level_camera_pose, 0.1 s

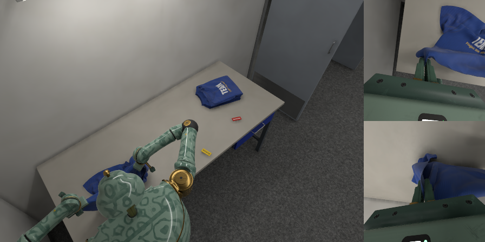R -273 1284 705, -16 96 22, -48 12 -87, 4. L -579 1285 446, -17 96 21, 77 0 64, 4. Base. Camera 2342, -2 77 63, 100 3 0
R432821426484596522452512413004 L355821362483596521577500564004 B500500500

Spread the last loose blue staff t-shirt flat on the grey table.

R435827423487598517450508414002 L358827358487598516577500564000
